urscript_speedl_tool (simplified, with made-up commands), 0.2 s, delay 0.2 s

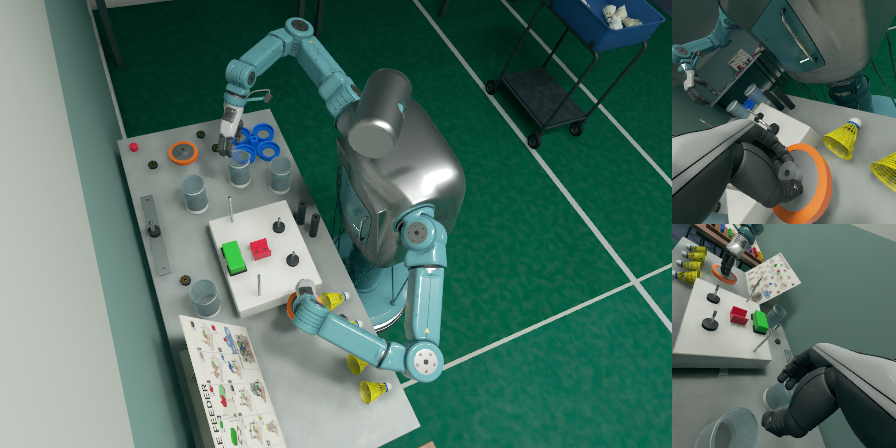R -171 1108 927, 0 100 0, -36 0 -93, 44, tips 15 17 124, 21 77 126, 4 76 125. L 77 1209 467, 0 100 -1, 16 -1 -99, 22, tips 16 -27 124, 22 -64 125, 4 -64 125. Base. Camera 1330, 11 85 52, 99 -13 0

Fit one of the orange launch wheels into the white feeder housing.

right: speedl(in_tool([0.000, 0.000, 0.000, 0.00, 0.00, 0.00]), a=5)
right: rq_move(138)
right: set_thumb([0.000, 0.000, 0.000])
right: set_index([0.000, 0.000, 0.000])
right: set_middle([0.000, 0.000, 0.000])
left: speedl(in_tool([-0.017, -0.224, -0.088, 0.00, 0.00, 0.00]), a=5)
left: rq_move(236)
left: set_thumb([0.000, 0.000, 0.000])
left: set_index([0.000, 0.000, 0.000])
left: set_middle([0.000, 0.000, 0.000])
set_base([0.000, 0.000, 0.00])
